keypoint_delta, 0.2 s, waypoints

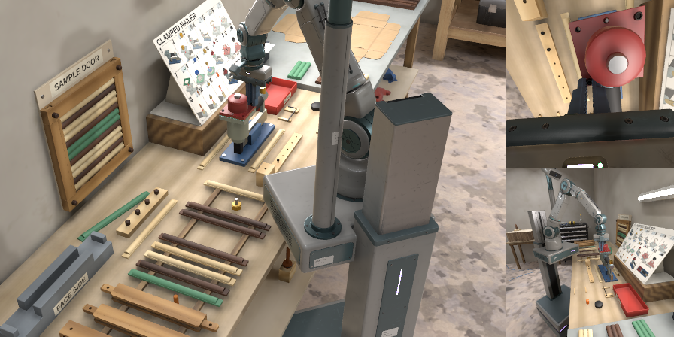R -6 988 1691, 0 100 0, -86 0 50, 7. Base. Camera 1179, 0 59 81, 100 1 0

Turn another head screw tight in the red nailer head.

R502500499487500497512500503 B500500500
